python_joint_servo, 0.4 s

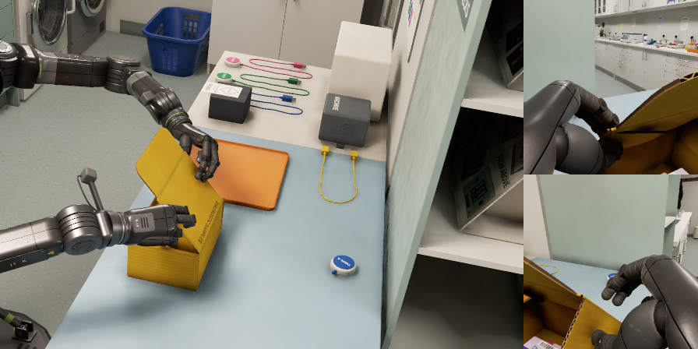R joints 77 54 -64 92 103 -28 18, 622 -157 1017, 17 75 -63, 90 14 41, 36, tips 15 22 124, 24 72 124, 6 74 125, -10 40 61, -22 40 55. L joints 82 41 -72 98 55 -27 69, 618 31 1019, 22 -75 -63, -90 9 -42, 2, tips 14 -40 123, 23 -55 124, 4 -59 124, -10 -42 56, -22 -42 51. Torso joints 222. Base. Camera 926 -1276 1853, -11 85 -52, 97 19 12
right.servo_j([1.344, 0.942, -1.112, 1.597, 1.794, -0.486, 0.316])
right.gripper.move(0.036)
right.move_thumb(0.015, 0.022, 0.124)
right.move_index(0.024, 0.072, 0.124)
right.move_middle(0.006, 0.074, 0.125)
right.move_ring(-0.010, 0.040, 0.061)
right.move_little(-0.022, 0.040, 0.055)
left.servo_j([1.436, 0.724, -1.257, 1.707, 0.957, -0.467, 1.198])
left.gripper.move(0.002)
left.move_thumb(0.014, -0.040, 0.123)
left.move_index(0.023, -0.055, 0.124)
left.move_middle(0.004, -0.059, 0.124)
left.move_ring(-0.010, -0.042, 0.056)
left.move_little(-0.022, -0.042, 0.051)
torso.move(0.222)
base.move(0.000, 0.000, 0.000)

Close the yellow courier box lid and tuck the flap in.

right.servo_j([1.614, 0.927, -1.205, 1.583, 1.582, -0.746, 0.610])
right.gripper.move(0.057)
right.move_thumb(0.015, 0.011, 0.125)
right.move_index(0.024, 0.082, 0.125)
right.move_middle(0.006, 0.083, 0.125)
right.move_ring(-0.010, 0.039, 0.064)
right.move_little(-0.022, 0.040, 0.058)
left.servo_j([1.437, 0.724, -1.262, 1.705, 0.964, -0.470, 1.196])
left.gripper.move(0.000)
left.move_thumb(0.017, -0.064, 0.112)
left.move_index(0.021, -0.045, 0.120)
left.move_middle(0.005, -0.044, 0.117)
left.move_ring(-0.010, -0.043, 0.056)
left.move_little(-0.021, -0.042, 0.052)
